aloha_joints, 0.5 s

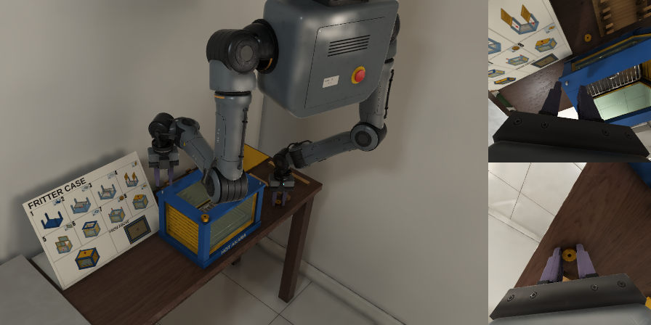R joints -14 5 -22 71 1 -56 51, 249 -159 17, 0 0 -100, 49 87 0, 28. L joints -17 8 -5 112 52 -97 115, 310 310 249, 0 0 -100, -34 -94 0, 32. Torso joints 775. Base. Camera -830 835 1195, 66 -49 -57, -55 -83 7
[-0.295, 0.132, -0.085, 1.955, 0.903, -1.698, 2.013, 0.34, -0.241, 0.092, -0.378, 1.240, 0.015, -0.984, 0.890, 0.30, 0.775, 0.000, 0.000, 0.000]

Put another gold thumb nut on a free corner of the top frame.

[-0.294, 0.132, -0.084, 1.955, 0.903, -1.698, 2.013, 0.34, -0.289, 0.109, -0.374, 1.367, 0.019, -1.060, 0.887, 0.15, 0.775, 0.000, 0.000, 0.000]
